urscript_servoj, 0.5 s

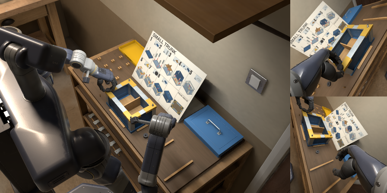R joints 52 38 -56 123 50 -99 -3, 412 -147 218, 0 0 -100, 77 63 0, 34, tips 15 22 124, 23 71 126, 7 72 125, -10 40 66, -21 39 59. L joints 87 88 -115 121 64 -34 18, 389 259 137, 0 0 -100, -89 45 0, 22, tips 15 -27 124, 23 -65 125, 6 -64 125, -10 -40 66, -21 -39 59. Torso joints 653. Base. Camera -33 -646 1222, 38 53 -76, 81 -59 0
servoj([0.9013, 0.6657, -0.9723, 2.1402, 0.8674, -1.7211, -0.0538]) # right
rq_move(165) # right
set_thumb([0.015, 0.022, 0.124]) # right
set_index([0.023, 0.071, 0.126]) # right
set_middle([0.007, 0.072, 0.125]) # right
set_ring([-0.010, 0.040, 0.066]) # right
set_little([-0.021, 0.039, 0.059]) # right
servoj([1.5142, 1.5346, -1.9986, 2.1106, 1.1177, -0.5955, 0.3055]) # left
rq_move(197) # left
set_thumb([0.015, -0.027, 0.124]) # left
set_index([0.023, -0.065, 0.125]) # left
set_middle([0.006, -0.064, 0.125]) # left
set_ring([-0.010, -0.040, 0.066]) # left
set_little([-0.021, -0.039, 0.059]) # left
set_torso([0.653])
set_base([0.000, 0.000, 0.0000])

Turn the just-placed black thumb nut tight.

rq_move(164) # right
set_thumb([0.015, 0.022, 0.125]) # right
set_ring([-0.010, 0.040, 0.065]) # right
set_little([-0.022, 0.039, 0.059]) # right
servoj([1.4862, 1.4531, -1.8748, 1.9017, 1.7882, -0.7981, -0.7558]) # left
rq_move(248) # left
set_thumb([0.016, -0.045, 0.119]) # left
set_index([0.023, -0.057, 0.123]) # left
set_middle([0.006, -0.054, 0.122]) # left
set_ring([-0.010, -0.040, 0.063]) # left
set_little([-0.021, -0.039, 0.057]) # left
set_base([0.000, 0.000, -0.0001])
